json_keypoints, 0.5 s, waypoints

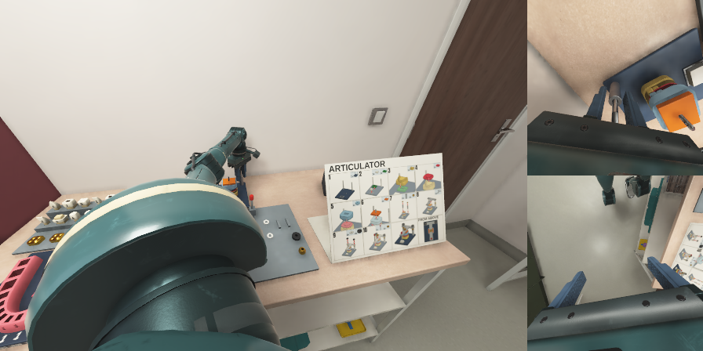R 390 -148 372, 0 0 -100, 0 100 0, 110. L 338 746 57, 0 0 -100, -90 -44 0, 31. Base. Head 60 32. Camera 74 78 513, 42 73 -53, 86 -50 0
{"right": {"points": [389.6, -147.7, 492.0, 389.5, -212.7, 372.0, 389.5, -82.7, 372.0]}, "left": {"points": [337.8, 745.7, 177.3, 315.1, 734.4, 57.3, 360.7, 756.7, 57.3]}, "base": [0.0, 0.0, 0.000], "head": [1.044, 0.564]}

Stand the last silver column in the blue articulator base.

{"right": {"points": [389.4, -148.0, 492.0, 389.4, -212.9, 372.0, 389.4, -82.9, 372.0]}, "left": {"points": [333.5, 738.2, 260.0, 309.5, 726.3, 140.0, 357.8, 749.9, 140.1]}, "head": [1.042, 0.564]}
